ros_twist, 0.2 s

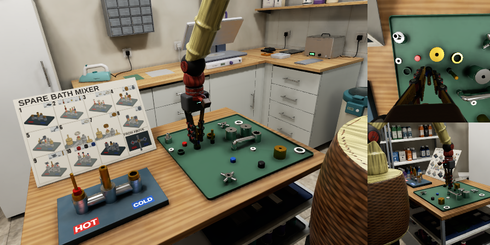R 635 96 50, 0 0 -100, -8 -100 0, 18. Base. Camera -20 533 486, 78 -46 -42, -54 -84 -7

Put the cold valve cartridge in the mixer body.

twist: {linear: {x: 0.001, y: 0.005, z: 0.064}, angular: {x: 0.00, y: 0.00, z: 0.00}}
gripper: {position: 0.007}
cmd_vel: {linear: {x: 0.000, y: 0.000}, angular: {z: 0.00}}
